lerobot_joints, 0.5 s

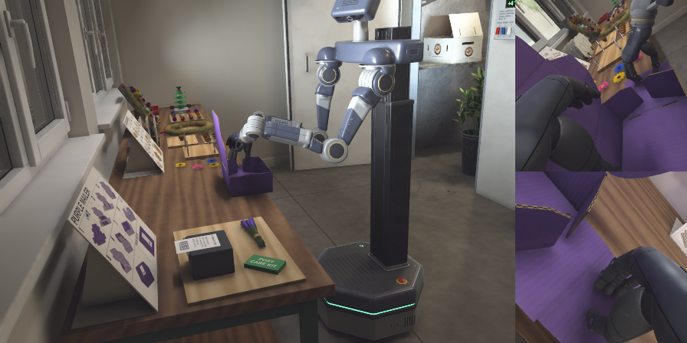R joints 22 14 -2 93 22 -74 -34, 509 -285 756, 4 1 -100, 97 24 4, 27, tips 16 30 122, 21 70 125, 4 74 125, -13 75 122, -27 76 109. L joints 6 43 -21 67 70 -80 -63, 558 -21 883, 6 -40 -92, -15 90 -40, 96, tips 15 12 123, 21 -106 124, 4 -106 125, -13 -107 122, -28 -105 102. Torso joints 529. Base. Camera 933 1650 1346, -24 -92 -30, -96 27 -7
{"right_j1.pos": 22.5, "right_j2.pos": 14.0, "right_j3.pos": -2.0, "right_j4.pos": 92.9, "right_j5.pos": 22.3, "right_j6.pos": -73.8, "right_j7.pos": -34.4, "right_grip.pos": 28, "right_thumb_x.pos": 15.7, "right_thumb_y.pos": 30.2, "right_thumb_z.pos": 122.1, "right_index_x.pos": 20.6, "right_index_y.pos": 70.1, "right_index_z.pos": 125.0, "right_middle_x.pos": 4.0, "right_middle_y.pos": 73.7, "right_middle_z.pos": 125.1, "right_ring_x.pos": -12.7, "right_ring_y.pos": 74.9, "right_ring_z.pos": 121.7, "right_little_x.pos": -27.2, "right_little_y.pos": 76.3, "right_little_z.pos": 109.5, "left_j1.pos": 6.3, "left_j2.pos": 43.4, "left_j3.pos": -21.0, "left_j4.pos": 66.6, "left_j5.pos": 69.6, "left_j6.pos": -79.7, "left_j7.pos": -63.0, "left_grip.pos": 100, "left_thumb_x.pos": 15.0, "left_thumb_y.pos": 11.8, "left_thumb_z.pos": 123.0, "left_index_x.pos": 20.8, "left_index_y.pos": -105.8, "left_index_z.pos": 124.2, "left_middle_x.pos": 3.6, "left_middle_y.pos": -105.9, "left_middle_z.pos": 124.8, "left_ring_x.pos": -12.7, "left_ring_y.pos": -107.1, "left_ring_z.pos": 121.8, "left_little_x.pos": -28.1, "left_little_y.pos": -104.8, "left_little_z.pos": 101.9, "t1.pos": 529.1, "forward.pos": 0.0, "left.pos": 0.0, "turn_left.pos": 0.0}

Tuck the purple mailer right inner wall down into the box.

{"right_j1.pos": 22.5, "right_j2.pos": 13.3, "right_j3.pos": -1.9, "right_j4.pos": 92.5, "right_j5.pos": 22.4, "right_j6.pos": -73.2, "right_j7.pos": -34.8, "right_grip.pos": 56, "right_thumb_x.pos": 14.1, "right_thumb_y.pos": 5.7, "right_thumb_z.pos": 125.5, "right_index_x.pos": 21.6, "right_index_y.pos": 75.0, "right_index_z.pos": 125.6, "right_middle_x.pos": 4.0, "right_middle_y.pos": 75.0, "right_middle_z.pos": 125.6, "right_ring_x.pos": -12.4, "right_ring_y.pos": 74.8, "right_ring_z.pos": 121.5, "right_little_x.pos": -27.1, "right_little_y.pos": 76.4, "right_little_z.pos": 109.5, "left_j1.pos": 6.2, "left_j2.pos": 43.5, "left_j3.pos": -21.0, "left_j4.pos": 66.7, "left_j5.pos": 69.6, "left_j6.pos": -79.7, "left_j7.pos": -62.9, "left_grip.pos": 100, "left_thumb_x.pos": 15.1, "left_thumb_y.pos": 11.9, "left_thumb_z.pos": 123.0, "left_index_x.pos": 20.7, "left_index_y.pos": -106.0, "left_index_z.pos": 124.2, "left_middle_x.pos": 3.7, "left_middle_y.pos": -106.0, "left_middle_z.pos": 124.8, "left_ring_x.pos": -12.7, "left_ring_y.pos": -107.0, "left_ring_z.pos": 121.9, "left_little_x.pos": -28.1, "left_little_y.pos": -104.9, "left_little_z.pos": 102.2, "t1.pos": 528.7, "forward.pos": 0.0, "left.pos": 0.0, "turn_left.pos": 0.0}
